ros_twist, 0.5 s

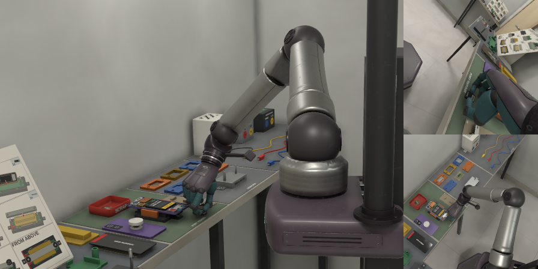R 365 -308 5, 13 -1 -99, 37 93 4, 5, tips 18 32 107, 18 60 108, 7 44 64, -10 41 57, -22 41 52. Camera 44 1336 638, 18 -95 -24, -98 -17 -4

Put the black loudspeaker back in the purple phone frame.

twist: {linear: {x: 0.056, y: -0.004, z: 0.083}, angular: {x: 0.00, y: 0.00, z: 0.07}}
gripper: {position: 0.000}
thumb: {thumb_x: 0.000, thumb_y: 0.000, thumb_z: 0.000}
index: {index_x: 0.000, index_y: 0.000, index_z: 0.000}
middle: {middle_x: 0.000, middle_y: 0.002, middle_z: -0.001}
ring: {ring_x: -0.002, ring_y: 0.003, ring_z: -0.004}
little: {little_x: -0.001, little_y: 0.002, little_z: -0.001}
